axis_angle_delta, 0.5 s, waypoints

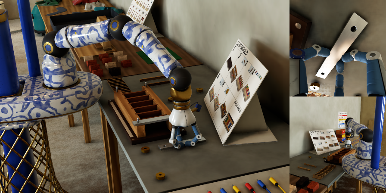R 477 -452 859, 0 0 -100, 13 -99 0, 23, tips 0 -27 132, 10 12 128, -10 12 128. Base. Camera 174 -1885 1638, 12 92 -37, 99 -15 -7

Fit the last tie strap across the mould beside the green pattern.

position: 0.0 0.0 2.5; rotation: -0.95 0.30 0.08 0.2; gripper: 1.2; thumb: 0.0 1.6 -0.9; index: -0.8 -1.1 -0.9; middle: 0.8 -1.1 -0.9
base: 0.0 0.0 0.0
